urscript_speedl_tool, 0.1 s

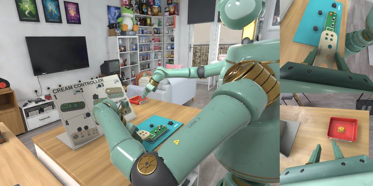R 14 380 1147, -54 82 19, 31 -2 95, 36. L -41 387 610, 40 79 46, 77 -2 -64, 57. Base. Camera 1317, -1 29 96, 100 4 0

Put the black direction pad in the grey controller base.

speedl(in_tool([-0.101, -0.165, -0.070, 0.40, -0.04, -0.62]), a=5) # right
rq_move(171) # right
speedl(in_tool([0.000, 0.000, 0.000, 0.00, 0.00, 0.00]), a=5) # left
rq_move(145) # left
set_base([0.000, 0.000, 0.00])
